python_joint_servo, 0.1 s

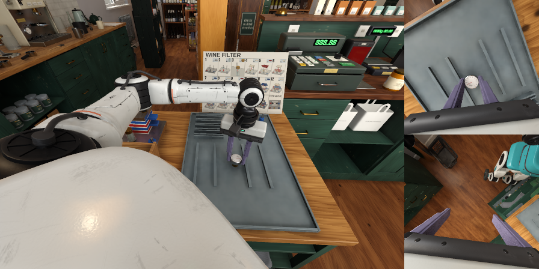R joints 169 54 -141 83 126 -115 17, 360 -421 419, 0 0 -100, 0 100 0, 128. L joints 69 60 -72 103 80 -92 74, 451 316 43, 0 0 -100, -55 84 0, 41. Torso joints 389. Base. Head 54 41. Camera 119 68 505, 44 61 -66, 81 -59 0
right.servo_j([2.958, 0.941, -2.464, 1.447, 2.198, -2.009, 0.301])
right.gripper.move(0.128)
left.servo_j([1.204, 1.041, -1.263, 1.796, 1.388, -1.601, 1.300])
left.gripper.move(0.041)
torso.move(0.389)
base.move(0.000, 0.000, 0.000)
head.move(0.943, 0.721)

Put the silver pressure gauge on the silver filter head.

right.servo_j([2.960, 0.942, -2.464, 1.448, 2.198, -2.010, 0.302])
left.servo_j([1.238, 1.095, -1.224, 1.831, 1.436, -1.658, 1.367])
left.gripper.move(0.032)
